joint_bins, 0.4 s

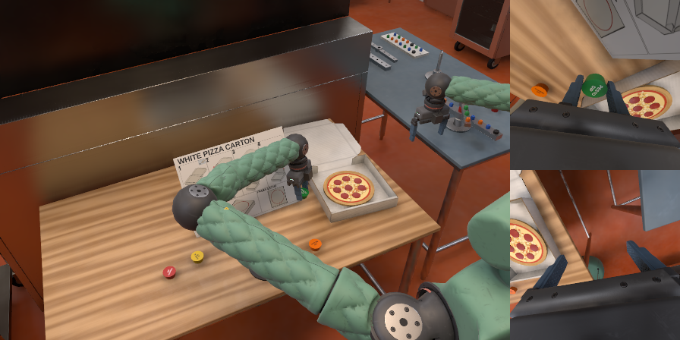R joints 106 47 -102 96 100 -88 44, 830 -273 1019, 0 0 -100, 5 -100 0, 110. L joints 108 47 -116 103 107 -74 98, 765 235 909, -10 -10 -99, 74 -67 0, 42. Torso joints 590. Base. Camera -331 587 2023, 75 -12 -65, -22 -97 -6

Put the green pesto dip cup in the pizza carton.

128 128 128 128 128 128 128 255 119 88 133 82 137 126 121 92 128 128 128 128
